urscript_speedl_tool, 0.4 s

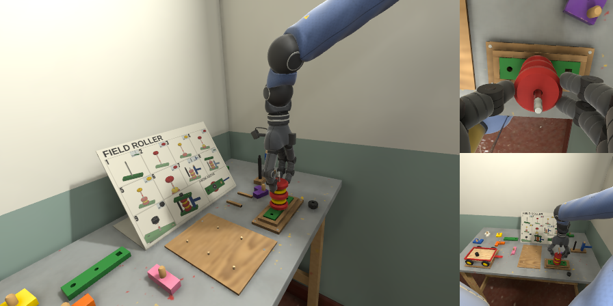R 128 305 597, 0 100 0, 61 0 79, 49, tips 0 -36 176, 15 35 178, -15 35 178. Base. Camera 423, -2 32 95, 100 7 0

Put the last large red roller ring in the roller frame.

speedl(in_tool([0.003, 0.000, -0.036, 0.00, 0.00, 0.00]), a=5)
rq_move(161)
set_thumb([0.000, -0.061, 0.014])
set_index([0.000, 0.047, 0.008])
set_middle([0.000, 0.049, 0.009])
set_base([0.000, 0.000, 0.000])
